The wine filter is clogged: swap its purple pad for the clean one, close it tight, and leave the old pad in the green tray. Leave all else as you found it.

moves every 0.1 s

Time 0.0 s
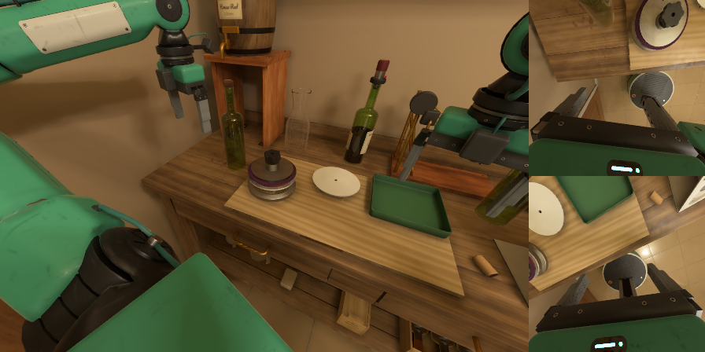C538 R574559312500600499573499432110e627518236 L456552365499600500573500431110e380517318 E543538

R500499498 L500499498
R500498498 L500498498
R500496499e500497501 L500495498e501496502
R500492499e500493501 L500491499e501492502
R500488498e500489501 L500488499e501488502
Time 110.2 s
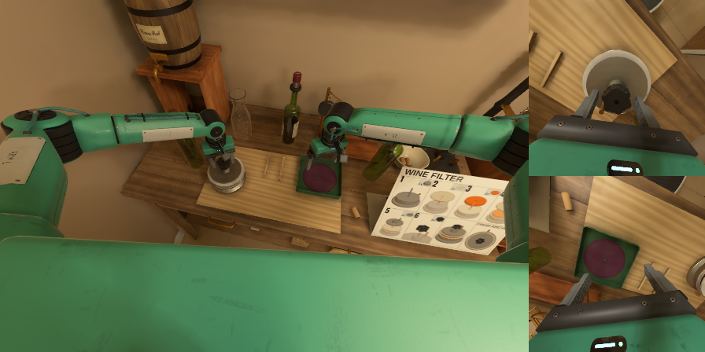C558 R552654358500600500405500469100e627572308 L459669368500600500408500461066e386579321 E503558

L500499499500442500500
L499500498500442500500e501508498
L499499498500442500500
L500499499500442500500
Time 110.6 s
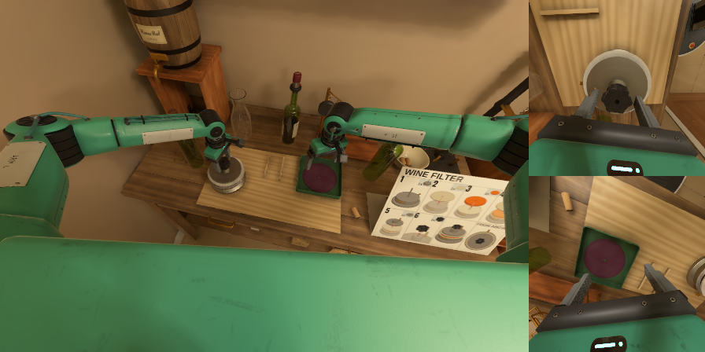C558 R552654358500600500405500469100e627572308 L458669368500600500468500405066e386582320 E503558

L500499499500442500500e502509498
L500499499500442500500
L500500498500442500500
L500500498500443500500e502509498
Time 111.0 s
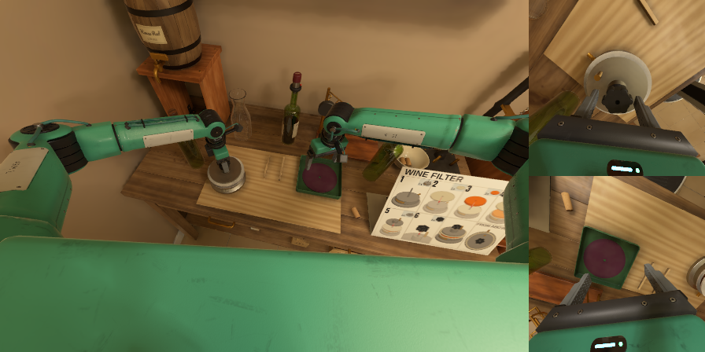C558 R552654358500600500405500469100e627572308 L459669368500600500549500413066e385586318 E503558

L500499499500443500500
L500499499500442500500
L500499499500442500500e502509497
L500499498500442500500
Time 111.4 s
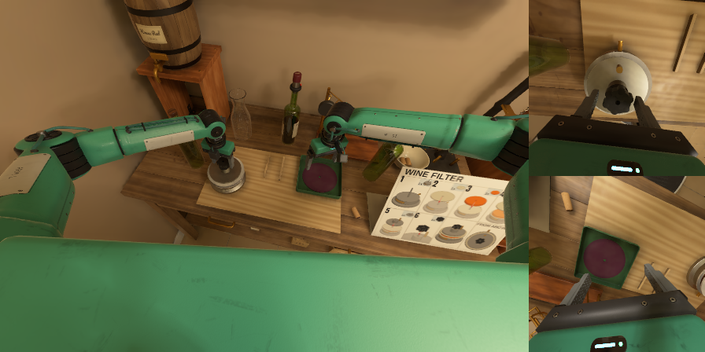C558 R552654358500600500405500469100e627572308 L459669368500600500597500477066e385590316 E503558

L500499499500442500500
L500500498500442500500e503512496
L500499499500455500500
L500499498500477500500
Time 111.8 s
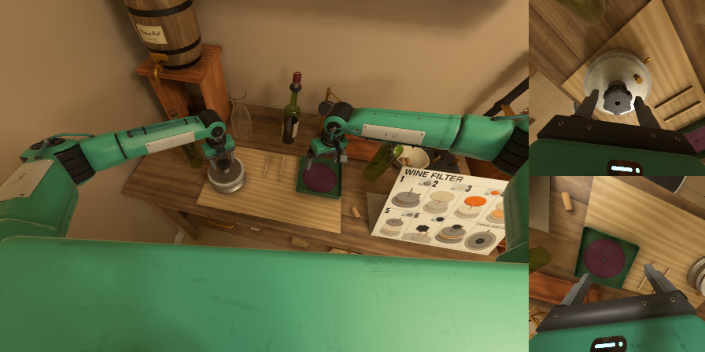C558 R552654358500600500405500469100e627572308 L459669368500600500585500552066e386594315 E503558

hold
hold
L500499499500501500460
L500499499500500500460
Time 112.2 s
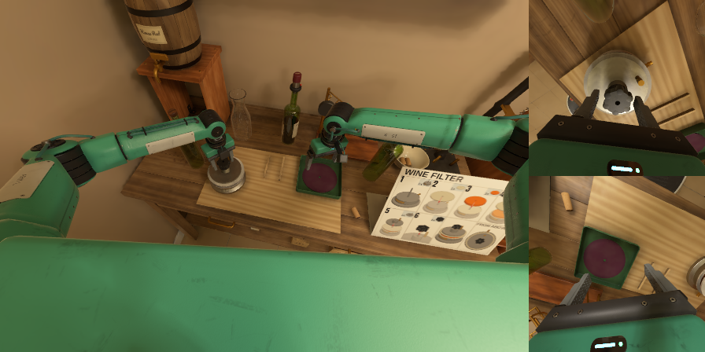C558 R552654358500600500405500469100e627572308 L459669368500600500582500557054e386594314 E503558

L500499499500500500460
L499499499500500500490
L499499499500513500490
L499499499500535500490e501492505
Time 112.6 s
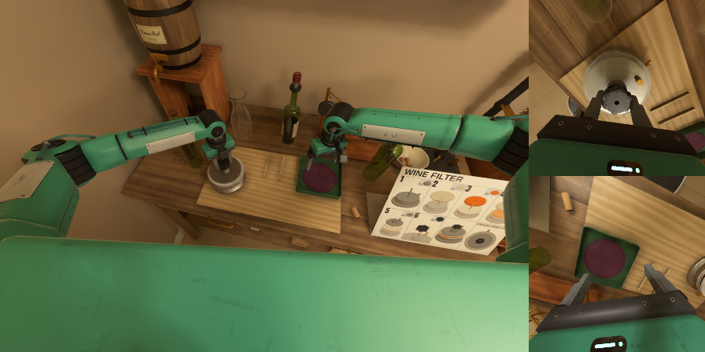C558 R552654358500600500405500469100e626572308 L459669368500600500586500552047e386594314 E503558

L499499499500551500500
L499499499500557500500
L499499499500558500500e501490505
L499499499500558500500
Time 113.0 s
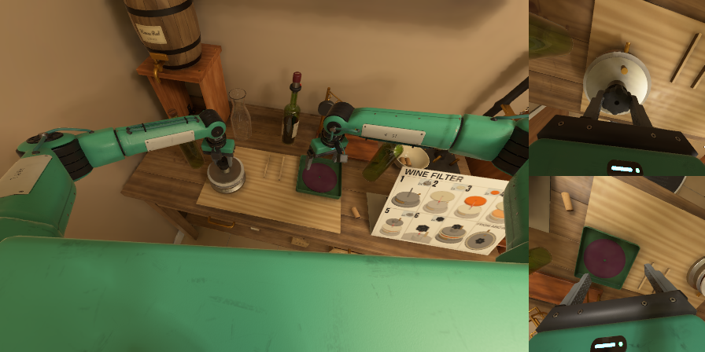C558 R552654358500600500405500469100e626572308 L459669368500600500597500477047e386590317 E503558

L499499499500558500500
L499499499500558500500e502490506
L499499499500558500500
L499499499500558500500
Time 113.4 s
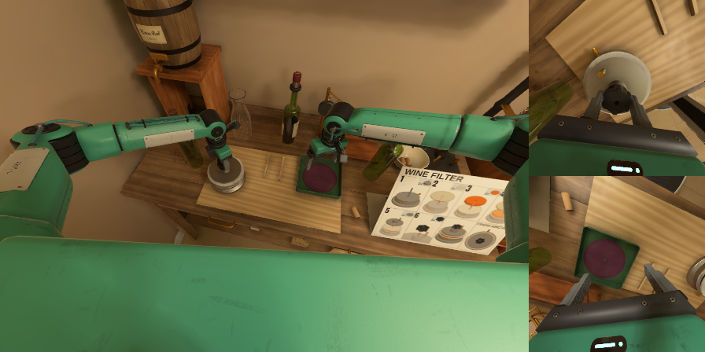C558 R552654358500600500405500469100e626572308 L459669368500600500548500412047e386585319 E503558

L499499499500558500500e503491505
L499499499500558500500
L499499499500558500500
L499499499500558500500
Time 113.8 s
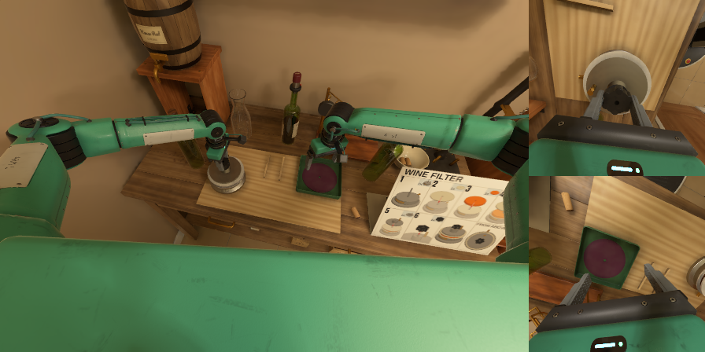C558 R552654358500600500405500469100e626572308 L459669368500600500467500406047e386582320 E503558

L499499499500558500500e503491505
L499499499500558500500
L499499500500558500500
L499498500500558500500
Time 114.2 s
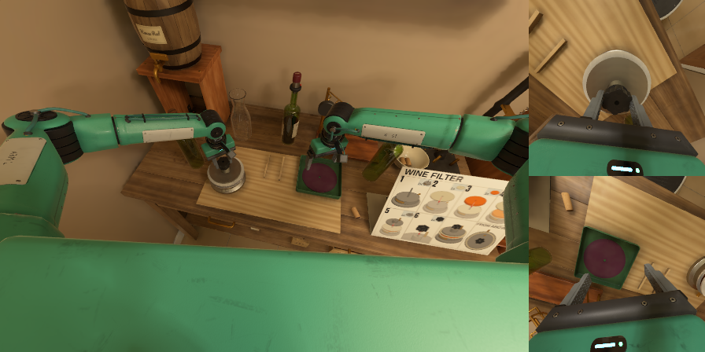C558 R552654358500600500405500469100e626572308 L459669368500600500408500461047e386579321 E503558

L499498500500558500500e504492505
L499498500500558500500
L499498500500545500500
L499498500500523500500
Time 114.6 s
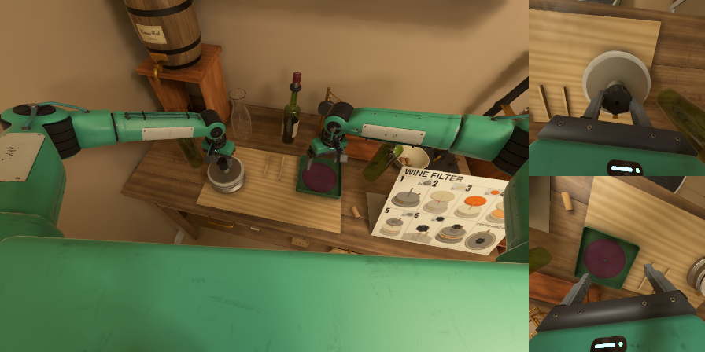C558 R552654358500600500405500469100e626572308 L459669368500600500407500537047e387576322 E503558

hold
hold
L499498500500500500519
hold
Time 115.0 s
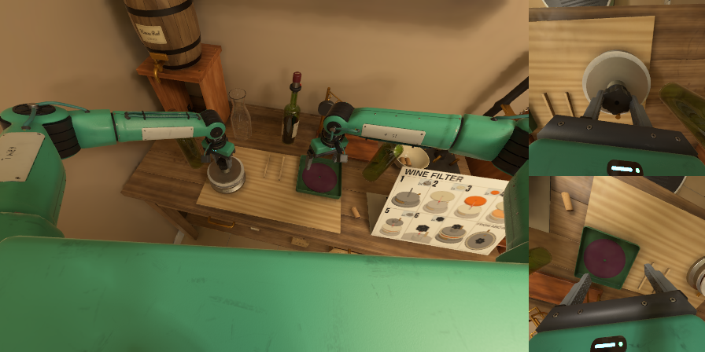C558 R552654358500600500405500469100e626572308 L458669368500600500409500542054e387576322 E503558

hold
hold
L501499498500496500500
L501499498500476500500
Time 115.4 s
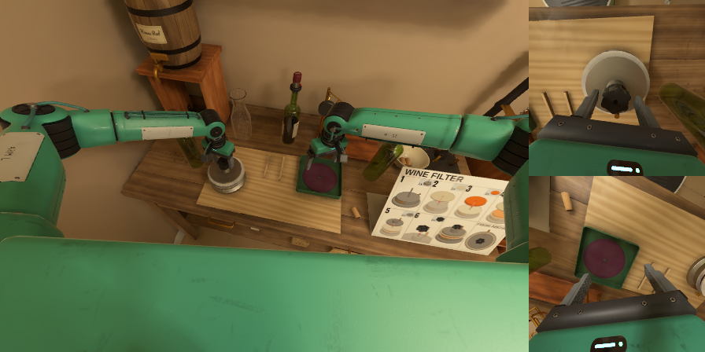C558 R552654358500600500405500469100e627572308 L458669368500600500409500541066e387576322 E503558

L500499498500455500500e502504500
L499500499500444500500
L500499499500443500500
L500500498500442500500
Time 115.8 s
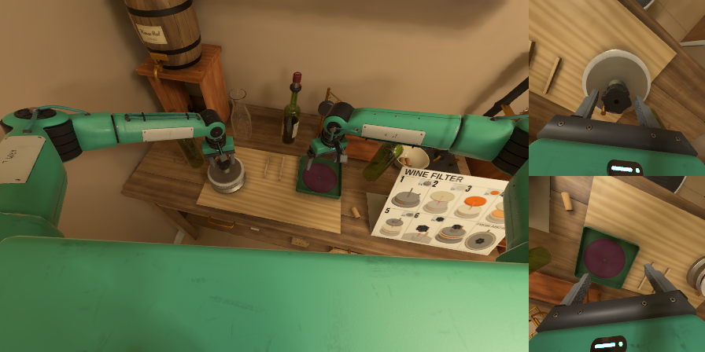C558 R552654358500600500405500469100e627572308 L459669368500600500405500470066e387579321 E503558

L500499499500442500500e502508499
L499500498500442500500
L500498499500442500500
L500499499500442500500e501507498
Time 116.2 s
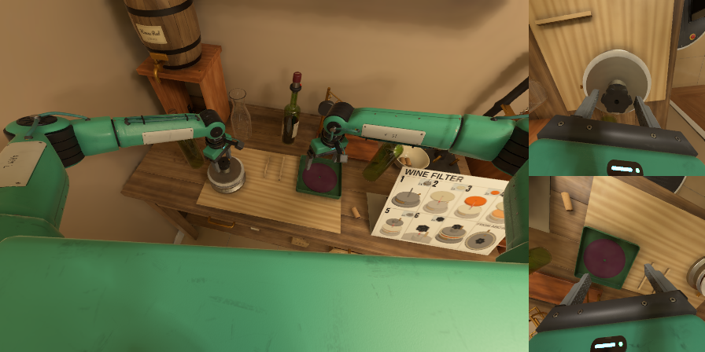C558 R552654358500600500405500469100e627572308 L458669368500600500458500409066e386582320 E503558

L500499499500443500500
R500499499 L500499499500443500500
L500500498500442500500e502509498
L500500498500442500500
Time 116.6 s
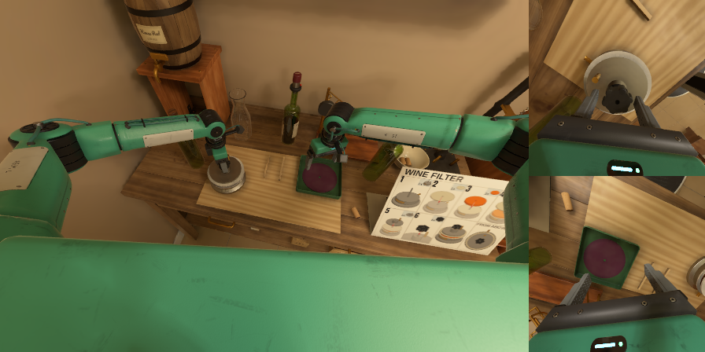C558 R552654358500600500405500469100e627572308 L459669368500600500539500408066e386585318 E503558

L500499499500442500500
L500499499500442500500e502509497
L500499499500442500500
L500499499500442500500
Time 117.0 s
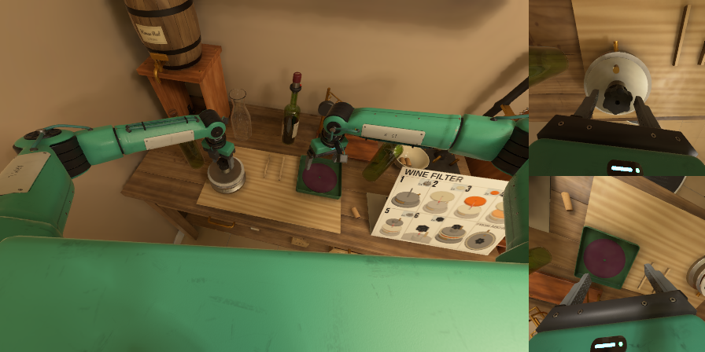C558 R552654358500600500405500469100e627572308 L459669368500600500595500468066e386589317 E503558

L500500498500442500500e502510497
L500499498500442500500
L500499499500446500500
L500500499500466500500
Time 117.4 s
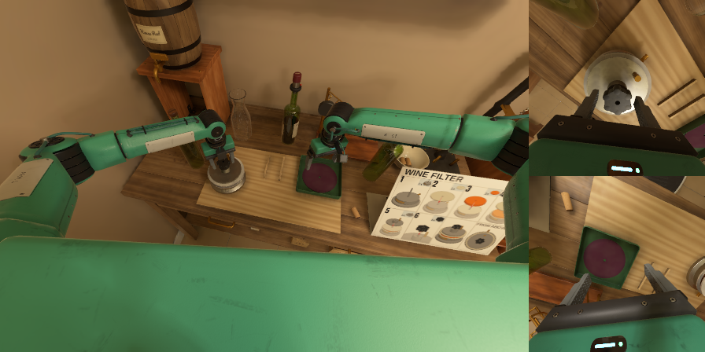C558 R552654358500600500405500469100e627572308 L459669368500600500588500547066e386593315 E503558

L499500498500487500500
hold
L500499499500500500460
L500499499500500500460
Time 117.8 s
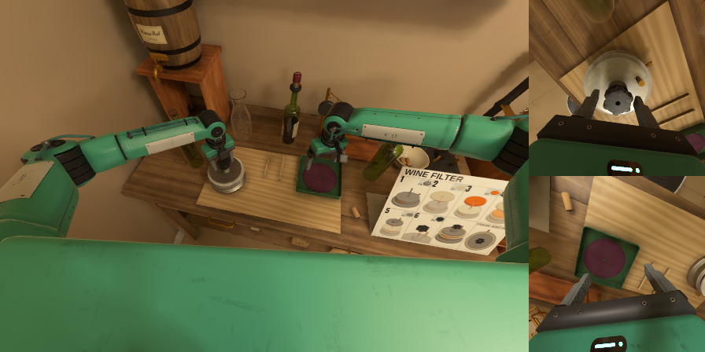C558 R552654358500600500405500469100e627572308 L459669368500600500582500557054e386594314 E503558

L500499499500500500460
L499499498500500500490
L499499498500504500490
L499499498500524500490e502494505
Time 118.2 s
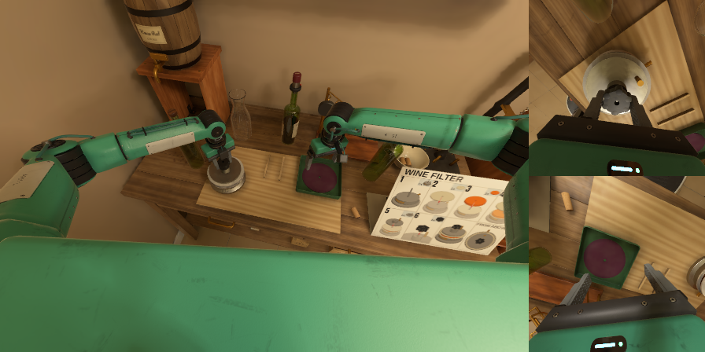C558 R552654358500600500405500469100e626572308 L459669368500600500583500556047e386594314 E503558

L499499498500545500500
L499499498500556500500
L499499498500558500500e502489506
L499499499501559500500
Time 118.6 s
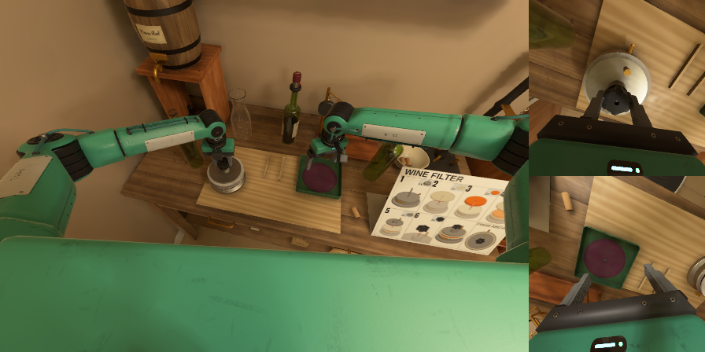C558 R552654358500600500405500469100e626572308 L459669368500600500599500488047e385590316 E503558

L499498499501559500500
L499498499500559500500
L499498499500558500500e502490506
L499498499500558500500
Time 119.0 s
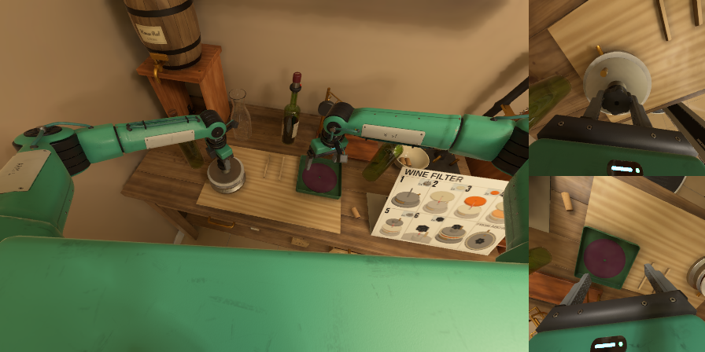C558 R552654358500600500405500469100e626572308 L459669368500600500557500418047e386586318 E503558

L499498499500559500500
L499498499500559500500e503491505
L499498499500558500500
L499498499500558500500
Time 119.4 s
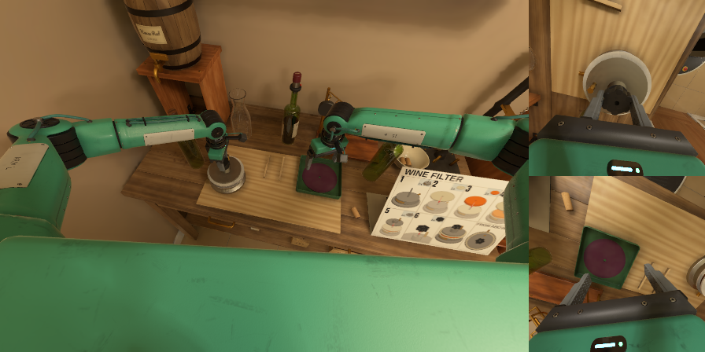C558 R552654358500600500405500469100e626572308 L459669368500600500477500403047e386583320 E503558

L499498499500558500500e503491505
L499498500500558500500
L499498500500558500500
L499498500500558500500
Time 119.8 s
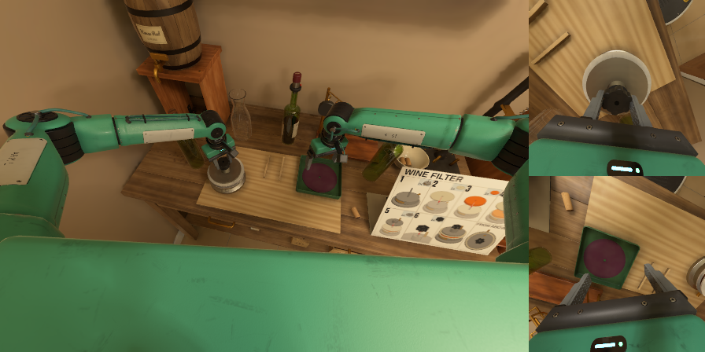C558 R552654358500600500405500469100e626572308 L459669368500600500413500451047e387580321 E503558

L499498500500558500500e504492505
L499498500500558500500
L499498500500555500500
L499498500500535500500
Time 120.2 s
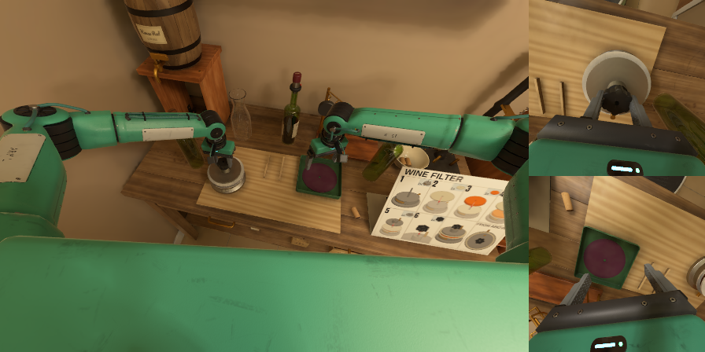C558 R552654358500600500405500469100e626572308 L459669368500600500405500531047e387577322 E503558

L499498500500514500500
hold
hold
L500498500500500500519
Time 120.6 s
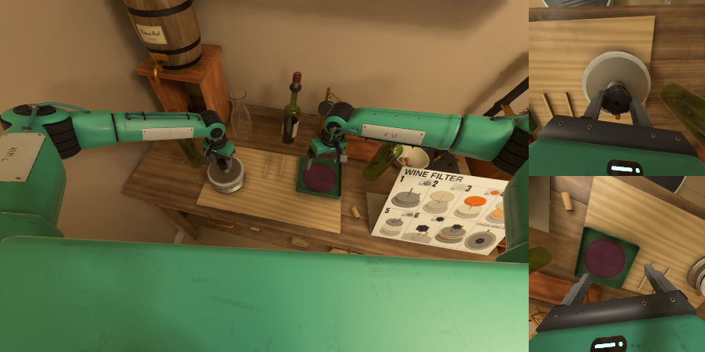C558 R552654358500600500405500469100e626572308 L459669368500600500409500542047e387577322 E503558

hold
hold
hold
L500499499500496500500
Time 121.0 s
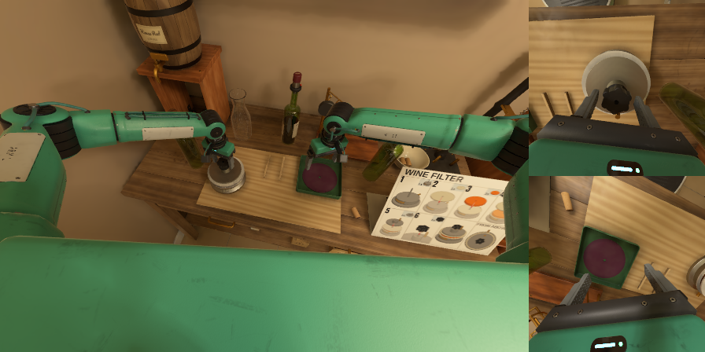C558 R552654358500600500405500469100e627572308 L459669368500600500409500542066e387577322 E503558

L500499499500476500500e502501501
L500499499500455500500
L500499498500445500500
L499499498500443500500e500506498
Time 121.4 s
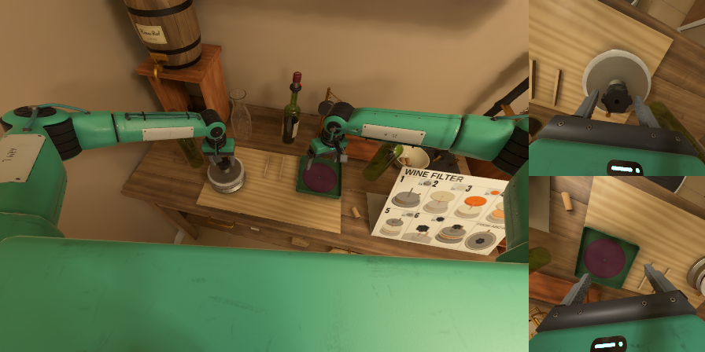C558 R552654358500600500405500469100e627572308 L459669368500600500400500491066e387578322 E503558

L499499498500442500500
L500499499500442500500
L500500499500442500500
L500500499500442500500e501508498
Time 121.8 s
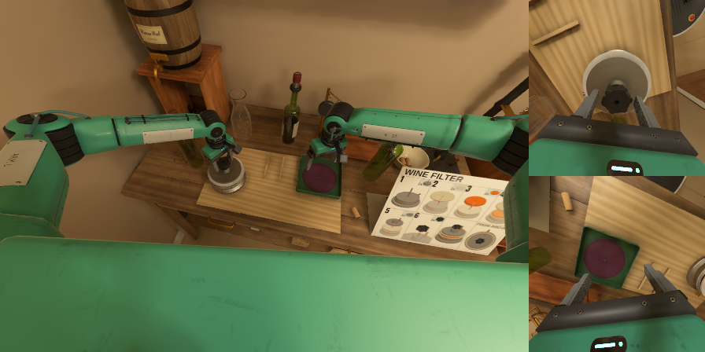C558 R552654358500600500405500469100e627572308 L459669368500600500440500420066e386581320 E503558

L500499499500442500500
L500499499500442500500
L499499498500442500500e501508498
L499499498500442500500
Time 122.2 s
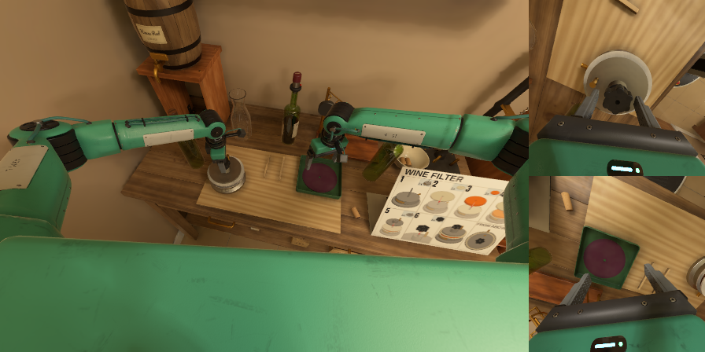C558 R552654358500600500405500469100e627572308 L459669368500600500520500402066e386584319 E503558

L500499498500442500500
L500499499500442500500e503509498
L500499499500443500500
L501500499500443500500
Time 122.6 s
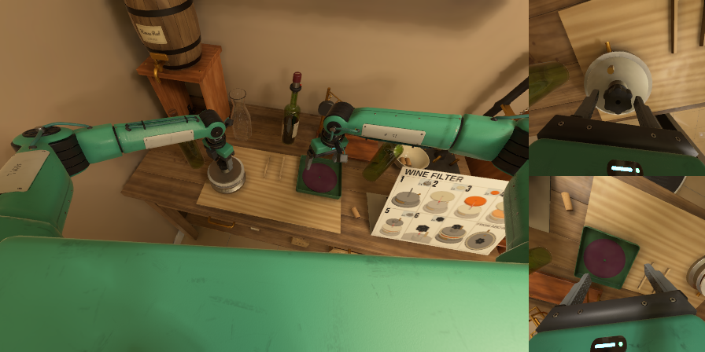C558 R552654358500600500405500469100e627572308 L458669368500600500586500449066e386588317 E503558

L500500498500442500500e502510497
L500499499500442500500
L500499499500442500500
L500500498500446500500
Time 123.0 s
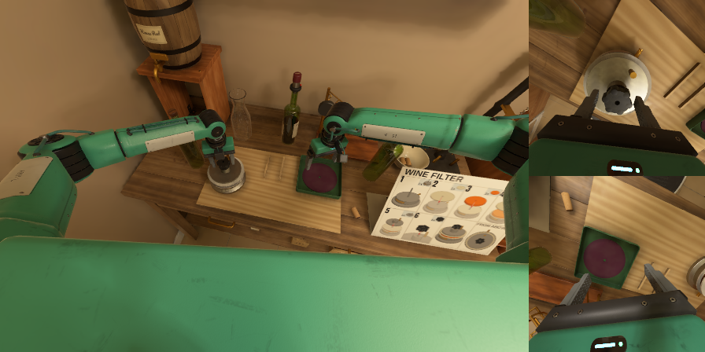C558 R552654358500600500405500469100e627572308 L459669368500600500596500529066e386592315 E503558

L499499499501465500500e502505499
hold
L500498499500498500500
L500499498500500500460
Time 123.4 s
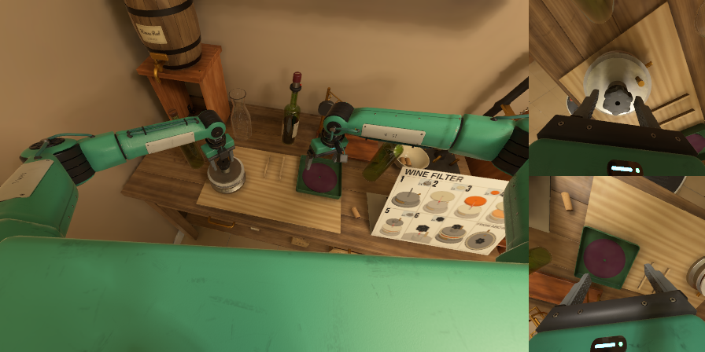C558 R552654358500600500405500469100e627572308 L458669368500600500582500557066e386593315 E503558

L500499499500500500460
L500499499500501500460
L499499498500501500460
L499499498500504500490
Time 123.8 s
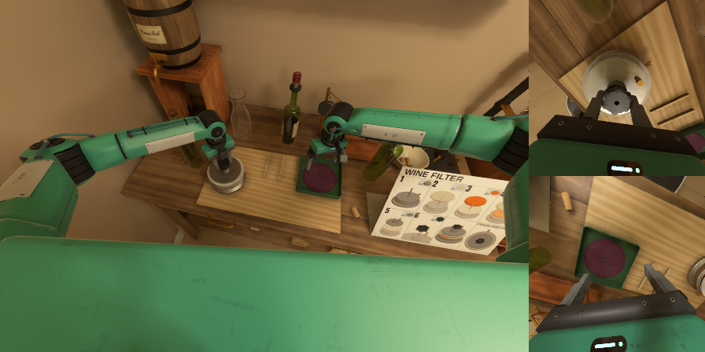C558 R552654358500600500405500469100e626572308 L459669368500600500582500557047e385593314 E503558

L499499498500523500490
L499499498500544500490
L499499498500556500500e502490506
L499499498500559500500
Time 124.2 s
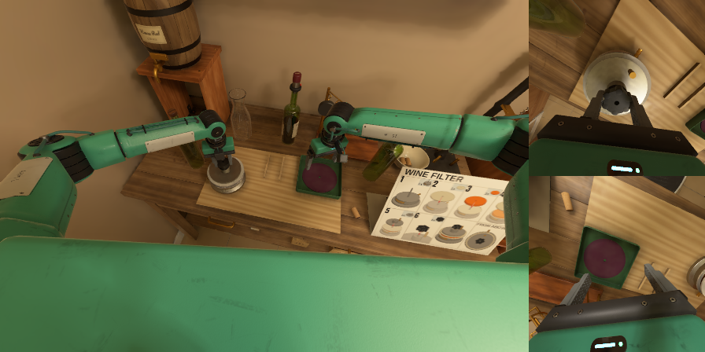C558 R552654358500600500405500469100e626572308 L459669368500600500600500509047e385591316 E503558

L499499498500559500500
L499499498500558500500e502490506
L499499498500558500500
L499499499500559500500
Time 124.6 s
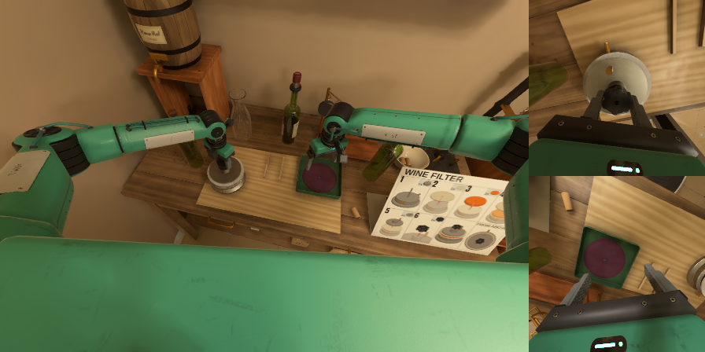C558 R552654358500600500405500469100e626572308 L459669368500600500573500432047e386587318 E503558

L499499499500559500500
L498499499500559500500e503490506
L498499499500558500500
L498499499500558500500
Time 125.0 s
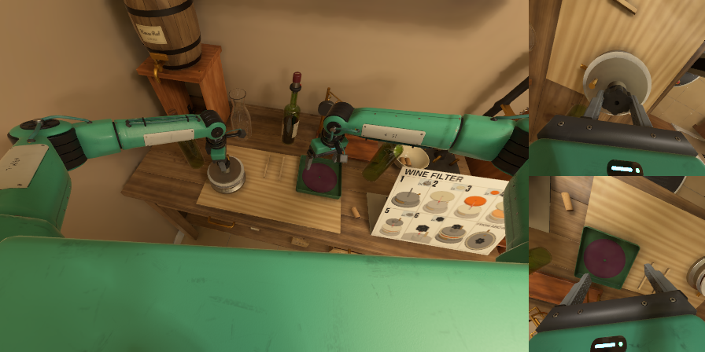C558 R552654358500600500405500469100e626572308 L459669368500600500498500400047e386583320 E503558

L498499499500558500500
L498499500500558500500e504490506
L499499500500558500500
L499499500500559500500
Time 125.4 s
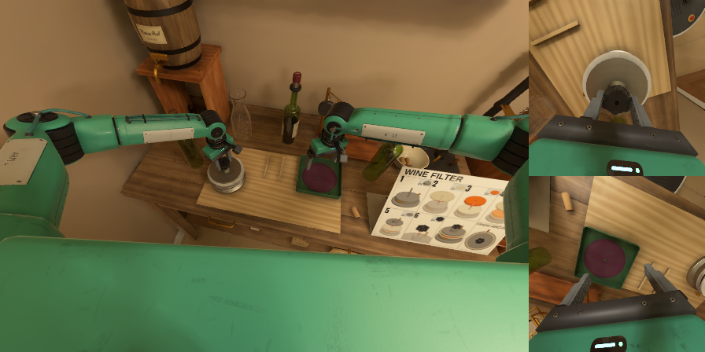C558 R552654358500600500405500469100e626572309 L459669368500600500425500434047e387580321 E503558

L499499500500559500500
L499499500500557500500e503493504
L499499500500548500500
L499499500500537500500
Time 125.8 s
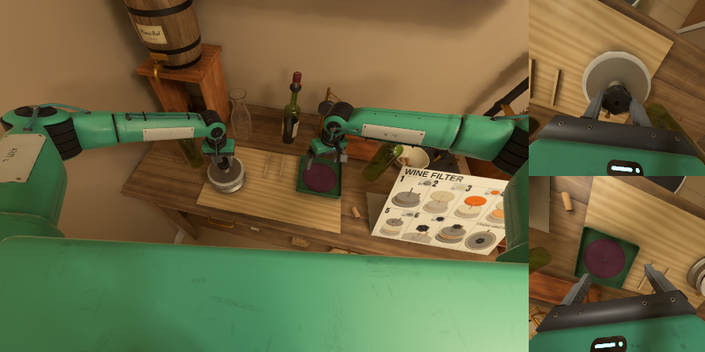C558 R552654358500600500405500469100e626572309 L459669368500600500400500505047e387577322 E503558

L499499500500528500500
L499499500500522500500
L499499500500517500500
L500499500500514500500
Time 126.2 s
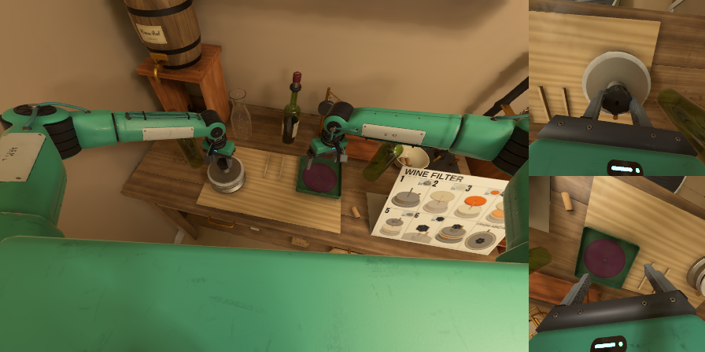C558 R552654358500600500405500469100e626572308 L459669368500600500406500534047e387577323 E503558

hold
L500499500501506500500
hold
hold
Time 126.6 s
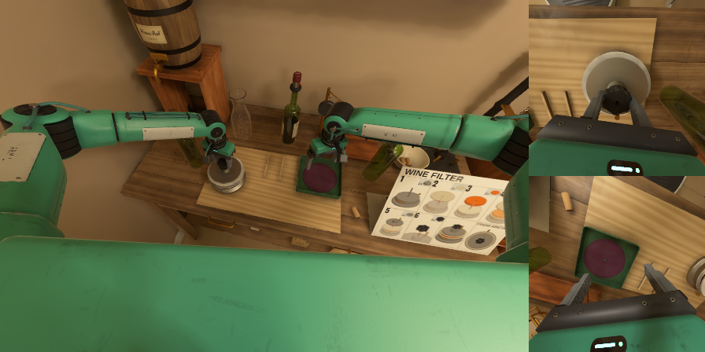C558 R552654358500600500405500469100e627572308 L459669368500600500408500539047e387577323 E503558

L500499500501503500528
hold
hold
L500499499500502500500
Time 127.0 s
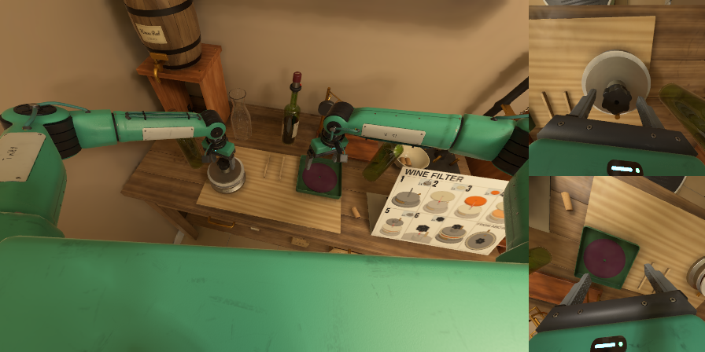C558 R552654358500600500405500469100e627572308 L459669368500600500409500541075e387576322 E503558

L500496499
L500485499e500492502
L499472497e494484500
L498461491e490480498
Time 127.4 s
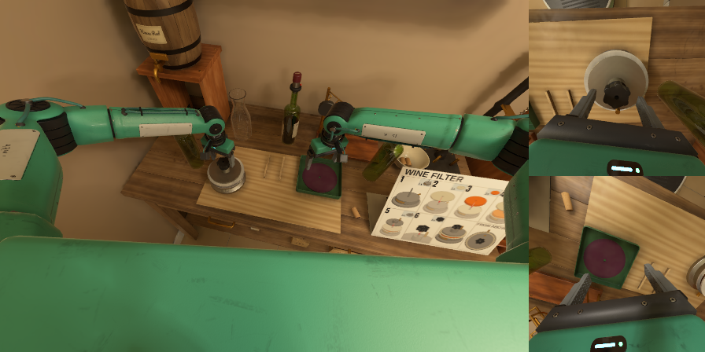C558 R552654358500600500405500469100e627572308 L459664368500600500409500542075e386573322 E503558

L496457483e486479495
L495458475
L494463470
L494471472
